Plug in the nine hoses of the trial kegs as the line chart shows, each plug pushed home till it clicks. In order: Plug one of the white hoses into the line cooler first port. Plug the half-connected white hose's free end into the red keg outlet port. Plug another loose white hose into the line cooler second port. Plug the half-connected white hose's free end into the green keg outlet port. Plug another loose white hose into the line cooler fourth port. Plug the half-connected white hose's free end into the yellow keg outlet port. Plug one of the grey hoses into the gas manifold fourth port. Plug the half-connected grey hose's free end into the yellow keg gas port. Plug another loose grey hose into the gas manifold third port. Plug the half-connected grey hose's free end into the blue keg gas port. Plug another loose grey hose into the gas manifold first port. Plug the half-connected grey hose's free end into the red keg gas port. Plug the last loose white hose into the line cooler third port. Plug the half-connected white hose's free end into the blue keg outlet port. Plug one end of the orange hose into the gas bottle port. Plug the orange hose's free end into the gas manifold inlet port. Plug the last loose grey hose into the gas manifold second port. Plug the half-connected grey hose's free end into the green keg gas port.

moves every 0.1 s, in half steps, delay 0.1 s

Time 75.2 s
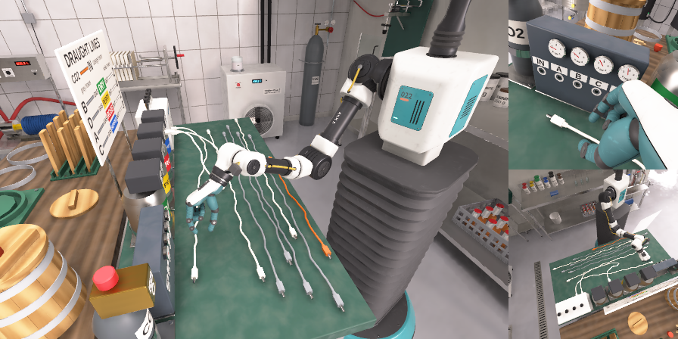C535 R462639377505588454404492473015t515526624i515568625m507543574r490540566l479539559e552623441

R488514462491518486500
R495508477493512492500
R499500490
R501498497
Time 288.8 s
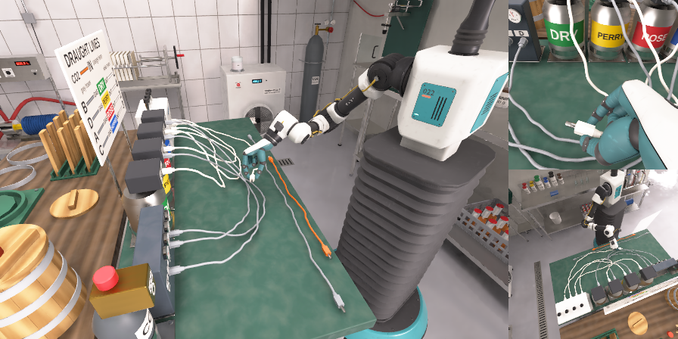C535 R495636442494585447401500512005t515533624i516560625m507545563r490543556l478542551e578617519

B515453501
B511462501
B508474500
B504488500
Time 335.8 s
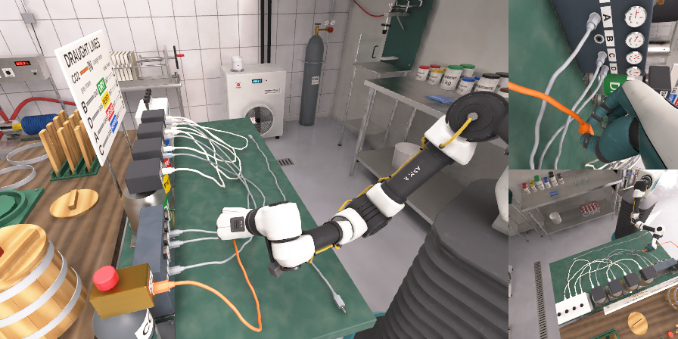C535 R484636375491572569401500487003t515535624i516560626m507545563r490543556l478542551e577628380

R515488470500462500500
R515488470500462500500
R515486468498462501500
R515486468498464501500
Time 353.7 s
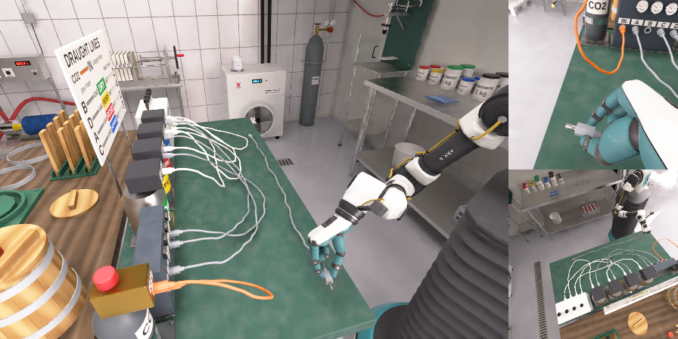C535 R541639344501585447400500499004t515533624i516559625m507545562r490542556l478542551e624628419

R485482507500518500500
R492490502
hold
hold
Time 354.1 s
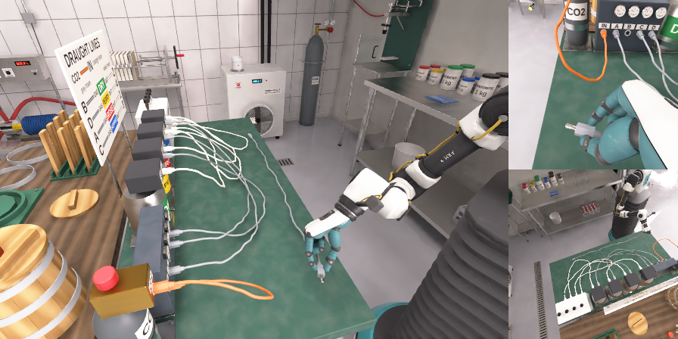C535 R537636346495585447400500510004t515533624i516559625m507545562r490542556l478542551e623629415

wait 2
B502499500
B509493500
B521485499
B532478499
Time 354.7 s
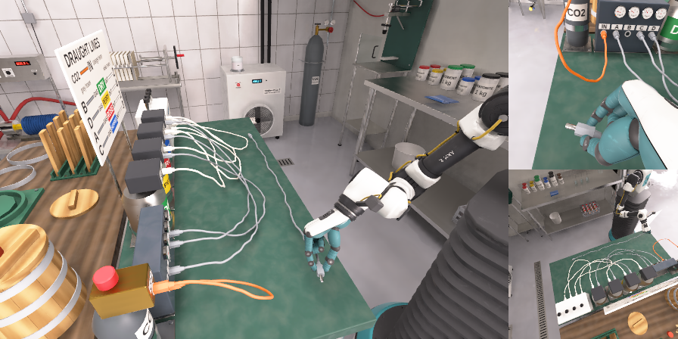C535 R537636346494585447400500510004t515533624i516559625m507545562r490542556l478542551e621629415

B539473499
Rt505533485r500501499 B541472499
B538474499
B529480500
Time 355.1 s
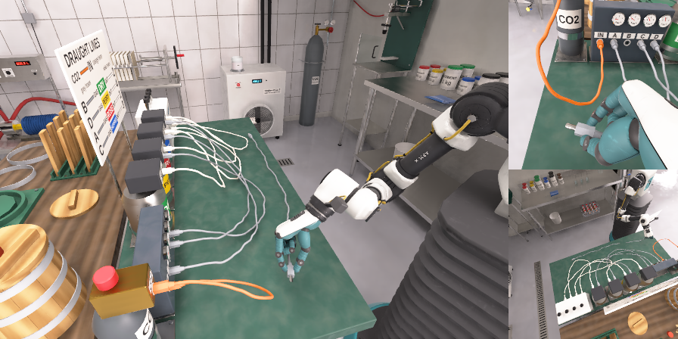C535 R517637346495585447401500510004t515533624i516559625m507545562r490542556l478542551e602629415

B517488500
hold
hold
hold
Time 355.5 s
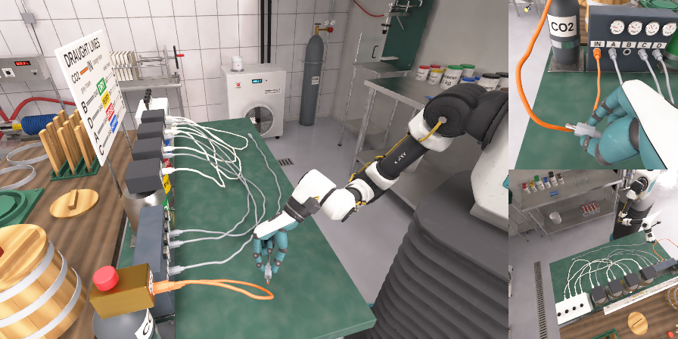C535 R507637346495585447401500510004t515533624i516559625m507545562r490543556l478542551e593629415

hold
hold
hold
hold
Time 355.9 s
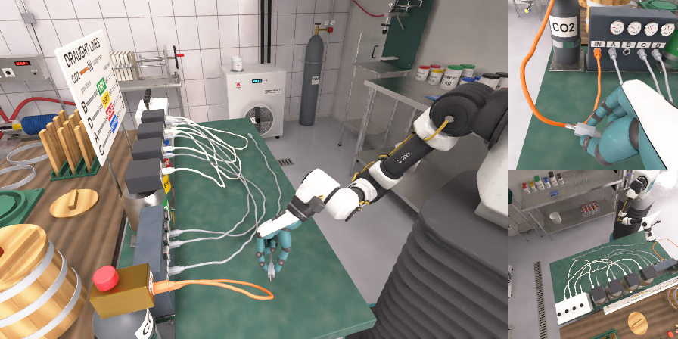C535 R508636346495585447401500510004t515533624i516559625m507545562r490543556l478542551e593629415

hold
hold
hold
hold
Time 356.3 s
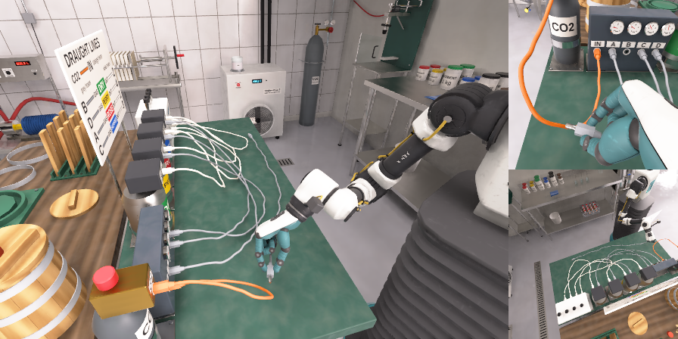C535 R508636346495585447401500510004t515533624i516559625m507545562r490543556l478542551e593629415

hold
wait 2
R498494501500504500500
R490490503500512500500
R480486509500522500500
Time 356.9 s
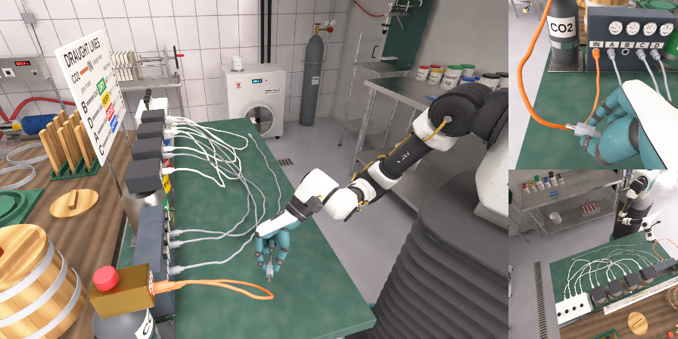C535 R507636346494585447401500512004t515533624i516559625m507545562r490543556l478542551e593629415

R473482513500528500500
R467478515502534499500t506533484i506469484
R465476515502538499500
R463476516501538502500
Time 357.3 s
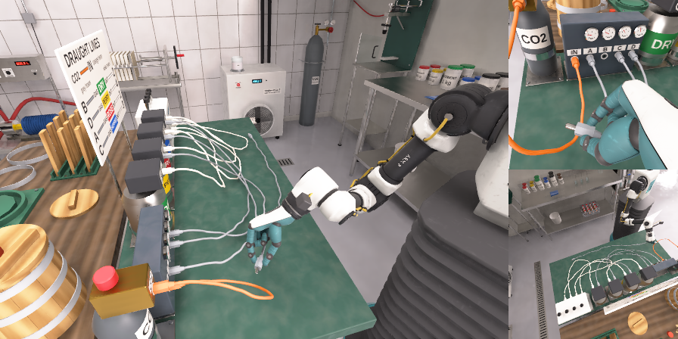C535 R501633349483585450406501533004t516533624i516559625m507545562r490543556l478542551e591631408

R464478518501538502500
R464480518502538499500
R463482516502538499500
R463488516500538500500
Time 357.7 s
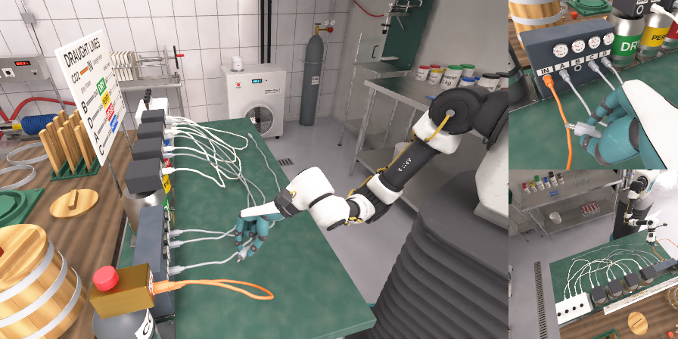C535 R492629353470585456418500557004t516533624i516559625m507545562r490543556l478542551e586632397

R461492517501538502500
R461494517501538502500
R463496516502538499500
R461500517500538500500
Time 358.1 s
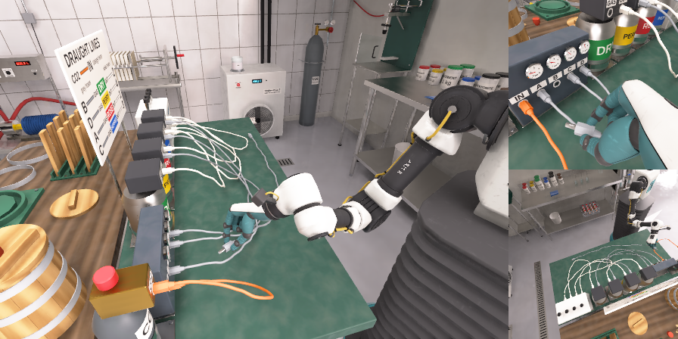C535 R483628357459585466437500577004t516533624i516559625m507545562r490543556l478542551e580630387

R461504517500538500500
R461508517501536502500
R461510515503534501500
R462518512502530499500
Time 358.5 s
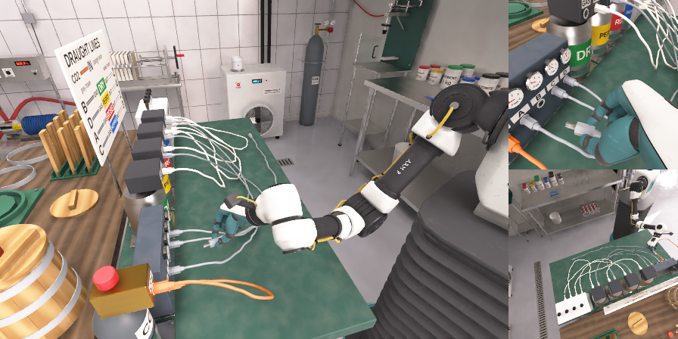C535 R474630361452585478459500591004t516533624i516559625m507545562r490543556l478542551e574627379

R463524508500524500500
R465530503500516500500
R468530498500510500500
R476524497
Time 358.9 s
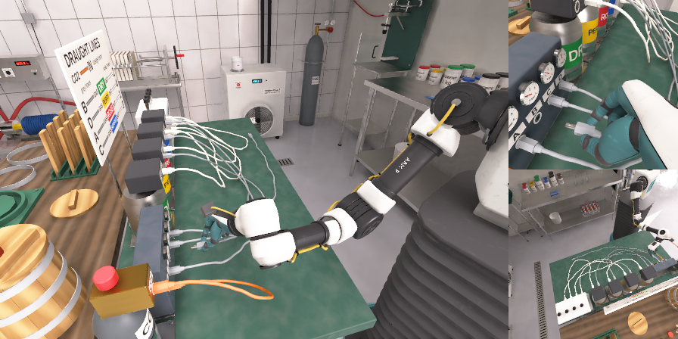C535 R466636363450585486474500596004t516533624i516559625m507545562r490543556l478542551e568622374

R487516498501502502500
R496506499
hold
hold
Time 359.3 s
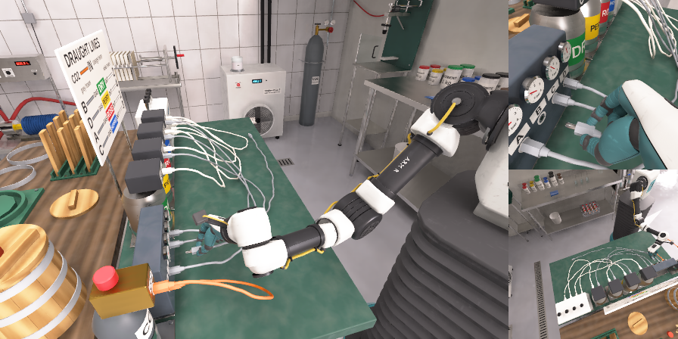C535 R463639363449585487475499597004t516533624i516559625m507545562r490543556l478542551e566621373

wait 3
R503494501
hold
hold
R504496499
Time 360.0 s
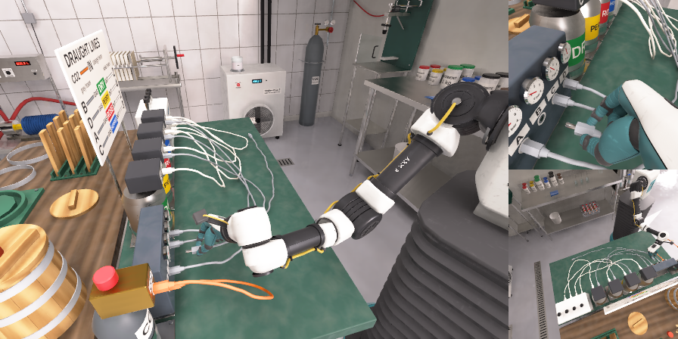C535 R463639363449585487475500597004t516533624i516559625m507545562r490543556l478542551e566621373

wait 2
R492500496499502498500
R481502494499502496500
R468506491501502496500
R463506491501502496500
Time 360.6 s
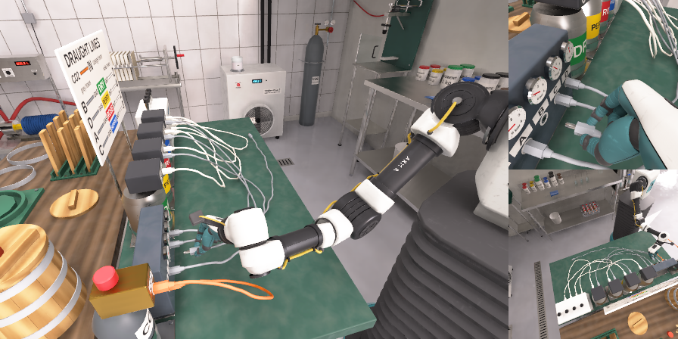C535 R461640362450586487476500597004t516533624i516559625m507545562r490543556l478542551e564619371

R467502490
R472496492500502500500
R479496494t505532485i506467483
R484496495500502500500
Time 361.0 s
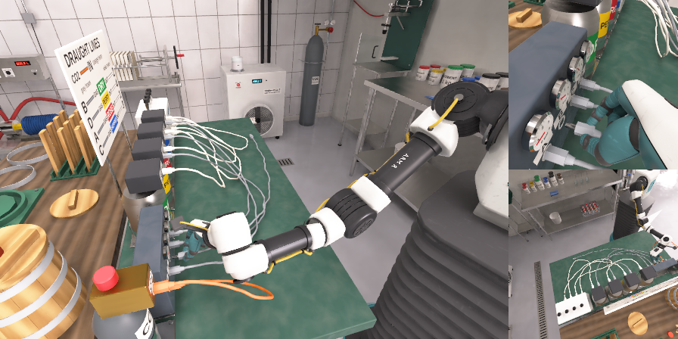C535 R453641361452587488477500597004t516533624i516559625m507545562r490543556l478542551e558613367

R487496494500504500500
R487494492501508502500
R484494490501508502500
R482494491500510500500
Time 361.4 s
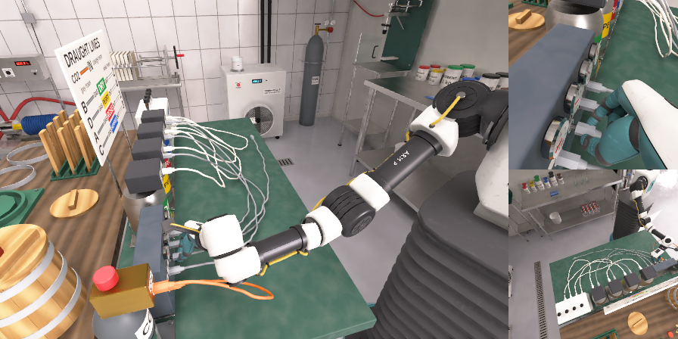C535 R450641360451587490481500598004t515534624i516560625m507545562r490543556l478542551e555608364

R482494491498510501500
R482494491499508503500
R485496492
R489496493t510531486
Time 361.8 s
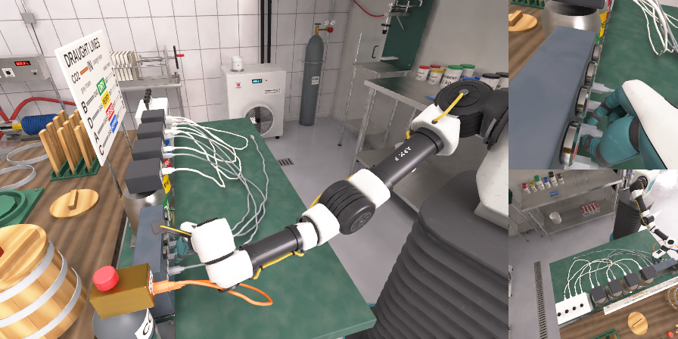C535 R448641359451587494488500599004t512534623i516560625m507545562r490543556l478542551e551602360

Rt507531486
hold
hold
R499498498499488503500
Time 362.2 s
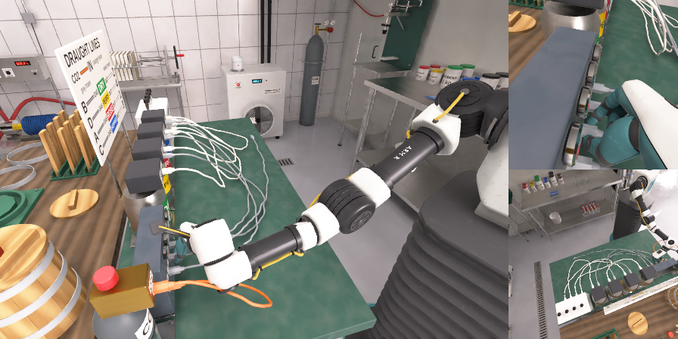C535 R447641359451587494488500599003t511534623i515560626m507545562r490543556l478542551e551601360

R507498502499480503500t505523491i505474488
R508498504500482500500t501508497i501490497
R504498501500492500500t498499500i500501500
Rt498498500i500503500
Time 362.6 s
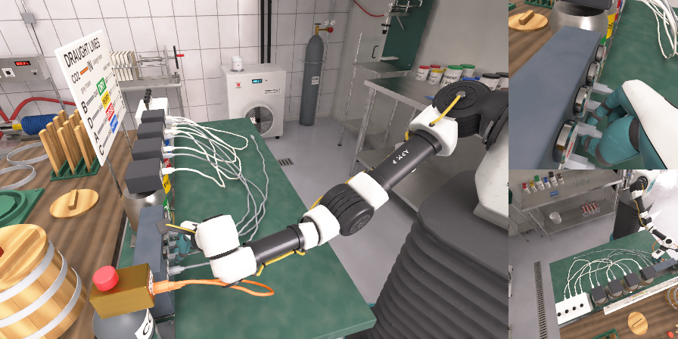C535 R448641359451587489479500598005t514533624i515560626m507545562r490543556l478542551e554607363

Rt498496500i500505500
Rt500493500i500507499m500499505r500499504l500498504
Rt502494500m500499504r500499503l500499503
Rt502497501i499503500m500499507r500498507l501498506
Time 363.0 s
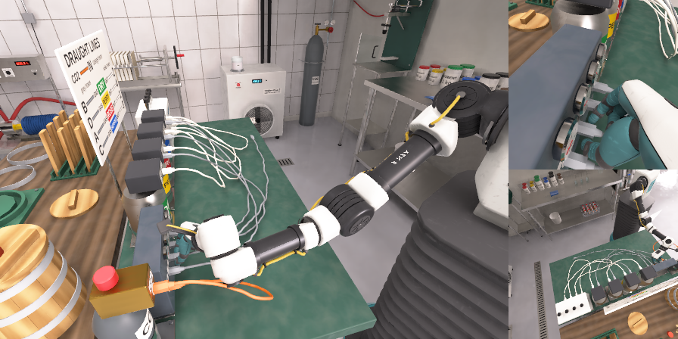C535 R448642359451587489478501598014t512527624i515567625m507544565r490542558l478540553e554608364

R504492501t502499501i500500501m500500506r500499504
R507488502i500499500m500500503l500500503
R511480503m500500502r500500502l500500502
R522468503m500500502r500500502l500500502
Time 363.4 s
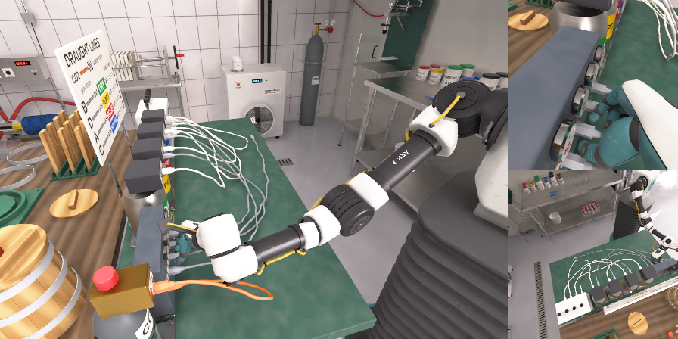C535 R449641359451587489478501598016t514525625i515568625m507544571r490541563l479540557e554608364

R534458508r500500502
R549452514502498499500m500500502r500500502
R559452519504496499500m500500502
R555468528509490495500
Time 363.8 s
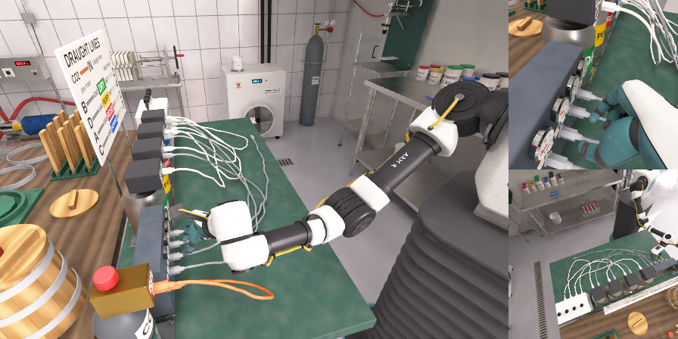C535 R456632362451587489477500597016t515525625i515568625m507543573r490541565l479539559e558613367

R546484540516484491500
R538498547521478487500
R536504547522474484500
R535506550525474486500
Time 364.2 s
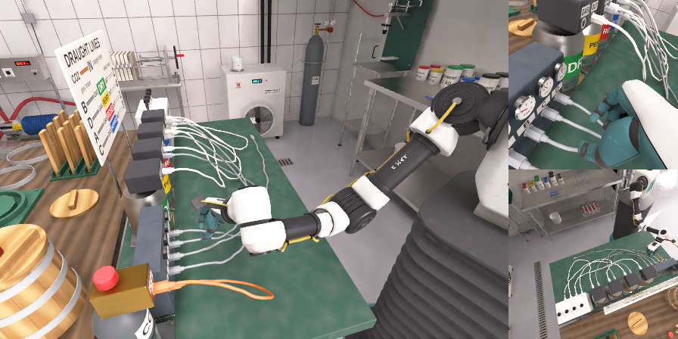C535 R466630370459591493465491593016t515525625i515568625m507543574r490541566l479539559e563619376

R537504549525474486500
R537504549523474486500
R535504550523474486500
R535506550525474486500
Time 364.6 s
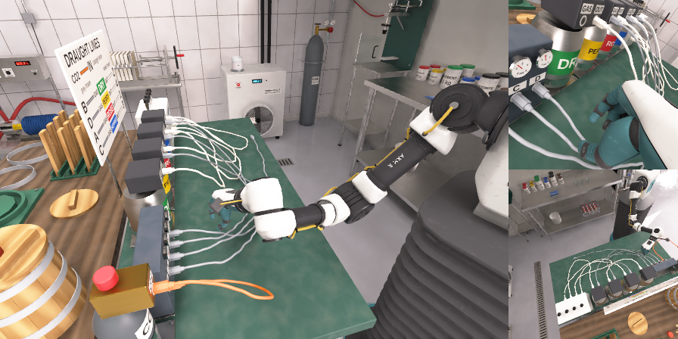C535 R473632381469595502446480582016t515525625i515568625m507543574r490541566l479539559e568624389

R534506548525474486500
R536506547523474486500
R536508547522474484500
R534508546523474486500
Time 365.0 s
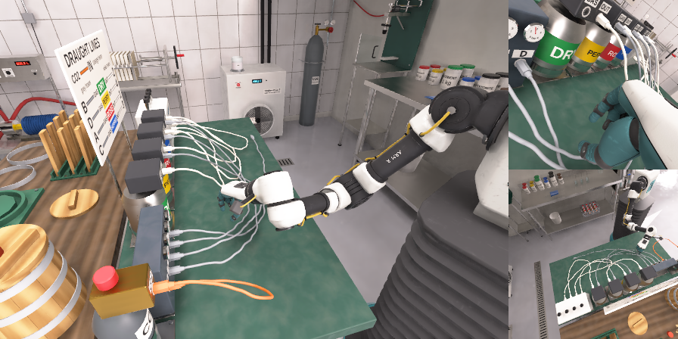C535 R480634392477596514430474566016t515525625i515568625m507543574r490541566l479539559e573625403

R531506543521476487500
R525502532516482491500
R516500518508490493500
R508498506505496496500
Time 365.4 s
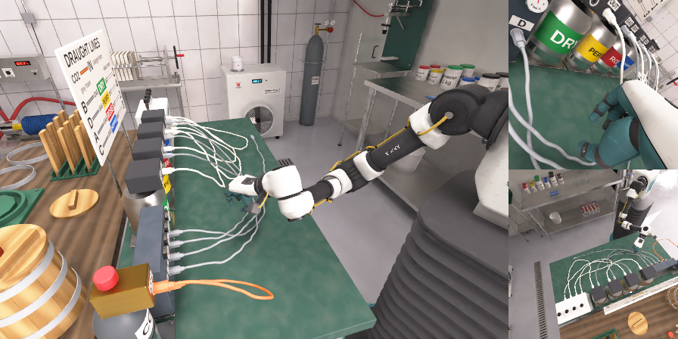C535 R486636400482595524419472551016t515525625i515568625m507543574r490541566l479539559e578622419

R504498501502498499500
hold
hold
hold
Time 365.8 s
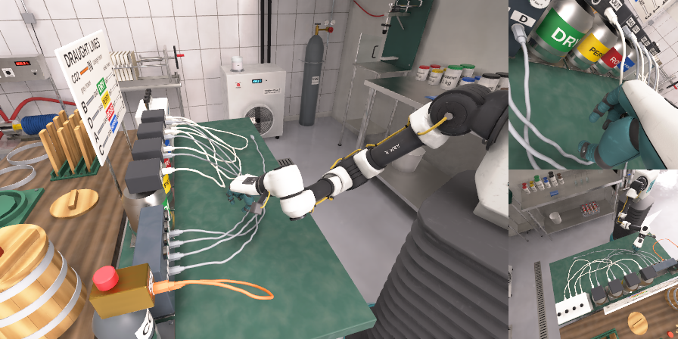C535 R486636401482595524418472549016t515525625i515568625m507543574r490541566l479539559e579621421

B499499500
B497496500
B495493500
R501496502 B493491500
B491489500
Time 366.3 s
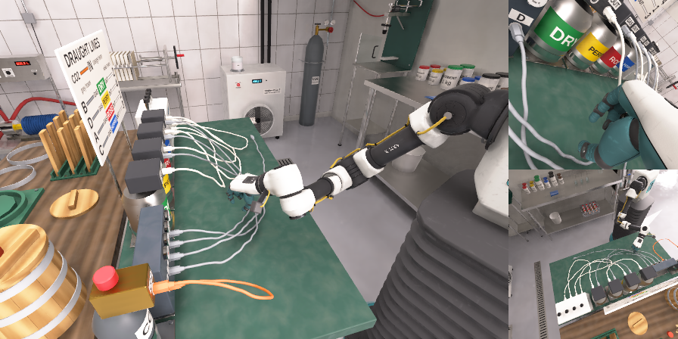C535 R486636402482595524418472549016t515525625i515568625m507543574r490541566l479539559e579621423

B490486500
B488483500
B485480500
B483478500
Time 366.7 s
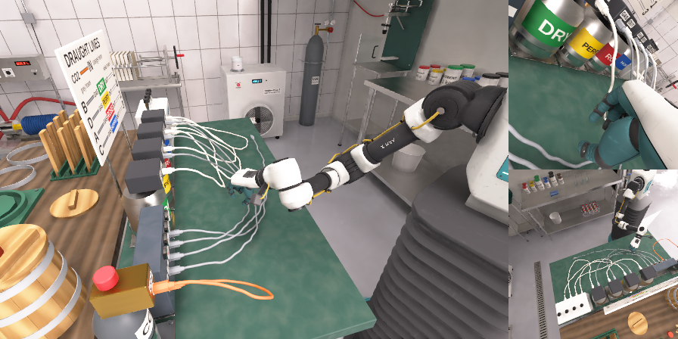C535 R486636410482595524418472549016t515525625i515568625m507543574r490541566l479539559e579621430

B482476500
B481474500
B479473500
B478471500
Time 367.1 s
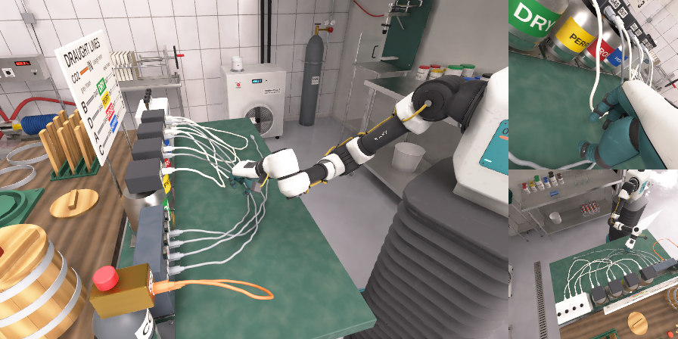C535 R486636422482595524418472549016t515525625i515568625m507543574r490541566l479539559e579621443

B476469501
B475467501
B474465500
B473464500
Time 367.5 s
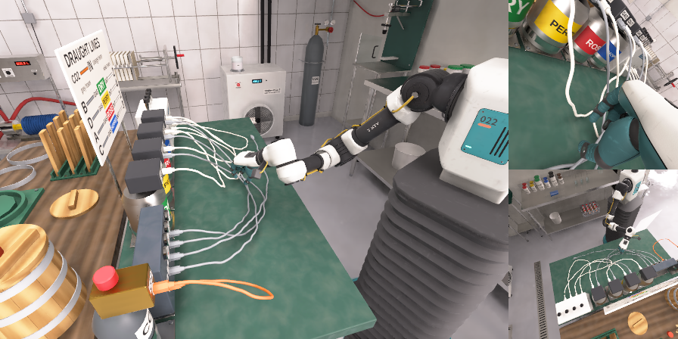C535 R487636438482595524418472549016t515525625i515568625m507543574r490541566l479539559e579621459

B472463500
B472462500
B472462500
B471462500
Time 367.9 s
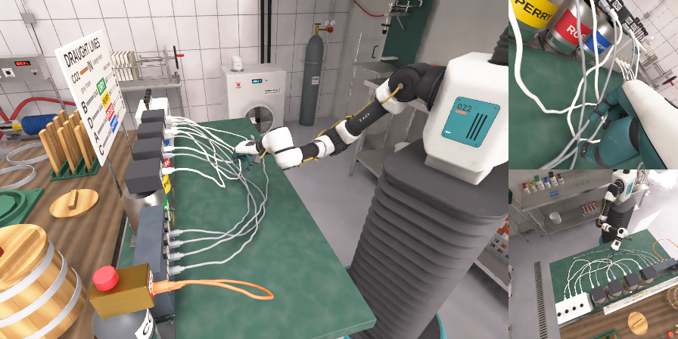C535 R487636458482595524418472549016t515525625i515568625m507543574r490541566l479539559e579621478

B470461500
B470461500
B470460500
B470460500
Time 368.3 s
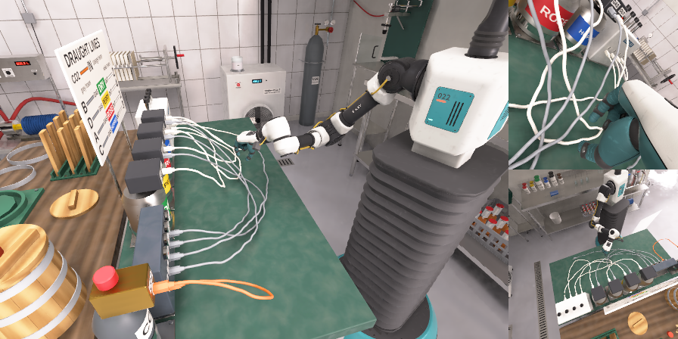C535 R488636478482595524418472549016t515525625i515568625m507543574r490541566l479539559e580621499

B471461500
B471462501
B472462501
B473463500
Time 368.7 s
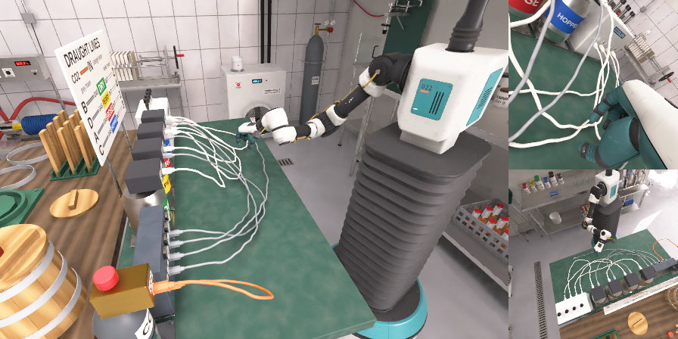C535 R488636499482595524418472549016t515525625i515568625m507543574r490541566l479539559e580621519

B474465500
B474466500
B475467500
B476469500
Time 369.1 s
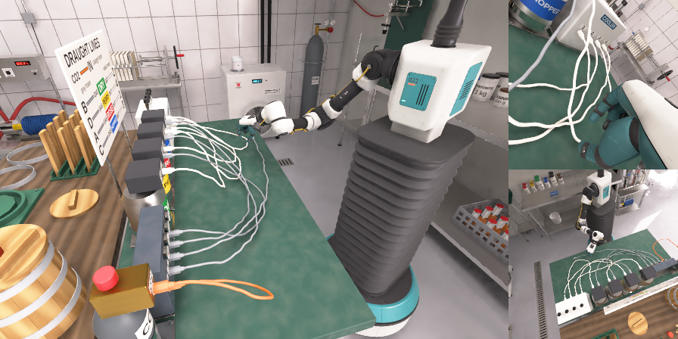C535 R488636517482595524418472549016t515525625i515568625m507543574r490541566l479539559e580621538

B478471500
B479472500
B481475500
B483477500
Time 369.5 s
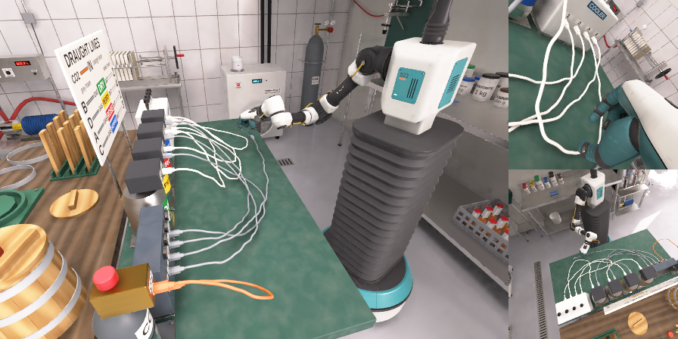C535 R488636533482595524418472549016t515525625i515568625m507543574r490541566l479539559e581621554

B484479500
B486482500
B488484500
B490486500
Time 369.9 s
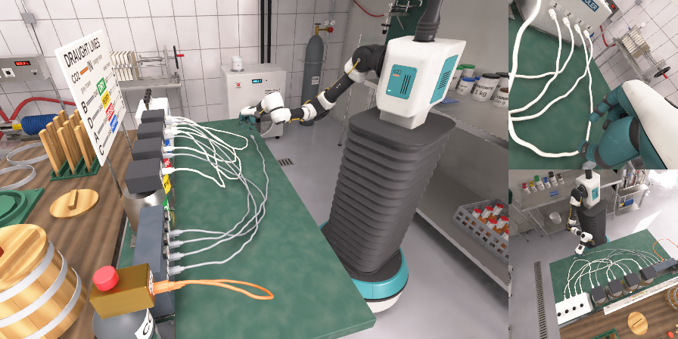C535 R489636545482595524418472549016t515525625i515568625m507543574r490541566l479539559e581621565

B492489500
B494492500
B495494500
hold
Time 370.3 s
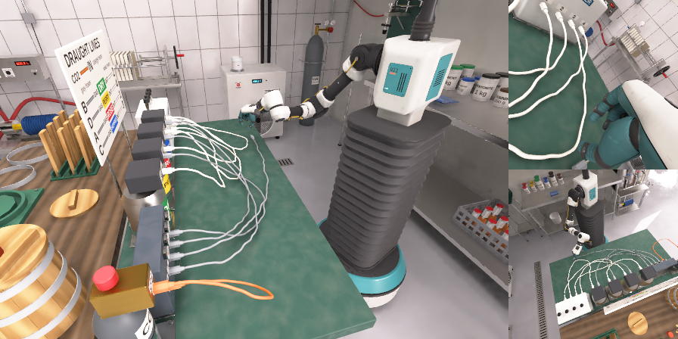C535 R489636551482595524418472549016t515525625i515568625m507543574r490541566l479539559e581621571

hold
hold
hold
hold
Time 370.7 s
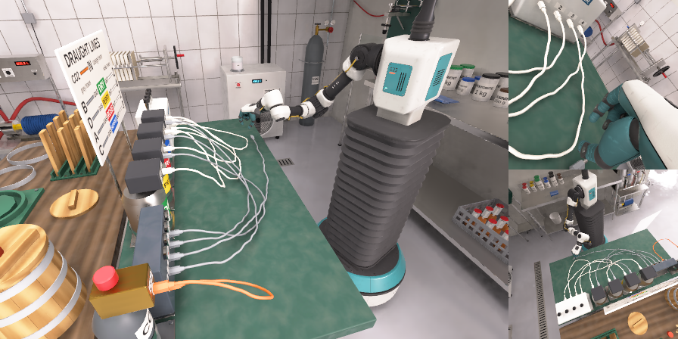C535 R489636552482595524418472549016t515525625i515568625m507543574r490541566l479539559e581621572

hold
hold
hold
hold
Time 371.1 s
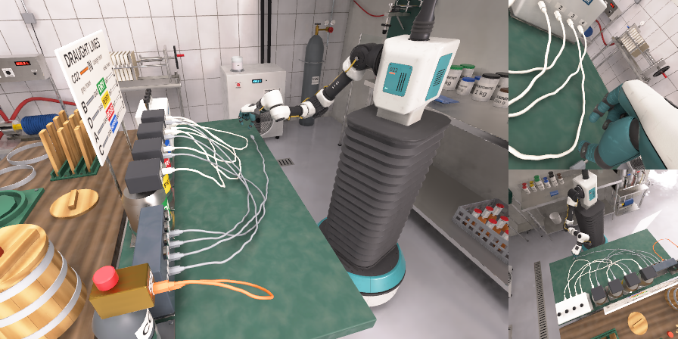C535 R489636552482595524418472549016t515525625i515568625m507543574r490541566l479539559e581621572

R504498499504496499500
R504500501507492496500
R508502504512486492500
R511502507518482490500
R511504509522478489500
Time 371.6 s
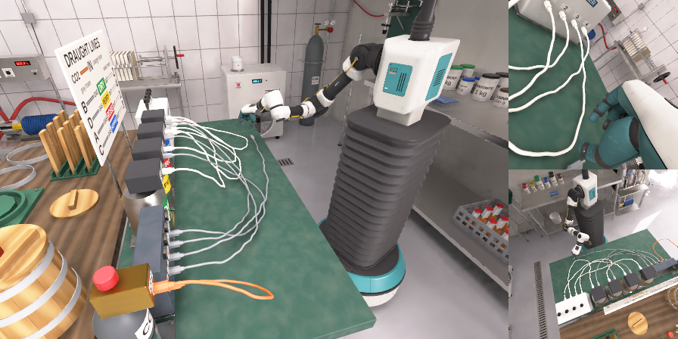C535 R489637552484595528414472543016t515525625i515568625m507543574r490541566l479539559e582620573

R513504508521474487500
R513506508523474486500
R514506510523474486500
R513506508523476486500
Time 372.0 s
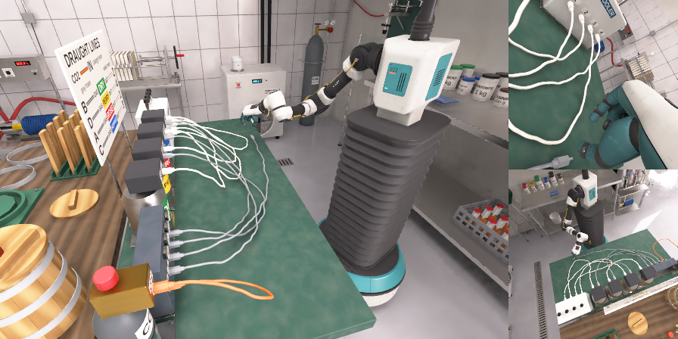C535 R492638555486591540406475523016t515525625i515568625m507543574r490541566l479539559e584619578

R513506508523474486500
R513506508523474486500
R514506510523474486500
R513506508521476487500
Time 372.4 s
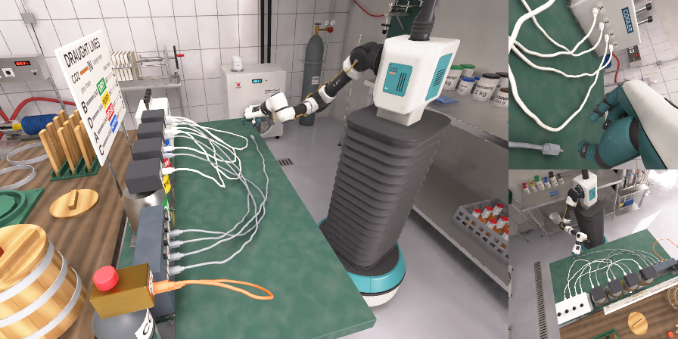C535 R494640558486584552402483502016t515525625i515568625m507543574r490541566l479539559e586617582

R513506508523476486500
R513506508521476487500
R513506508519478488500
R511504507514484491500
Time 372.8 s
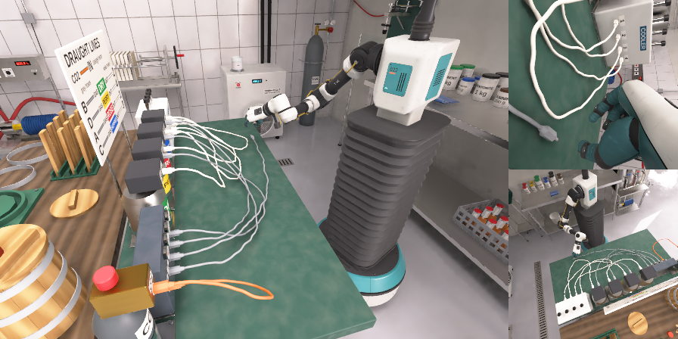C535 R497641560484576563402493482016t515525625i515568625m507543574r490541566l479539559e588614587

R507500502509488495500
R504498499
R501498497502498499500
hold
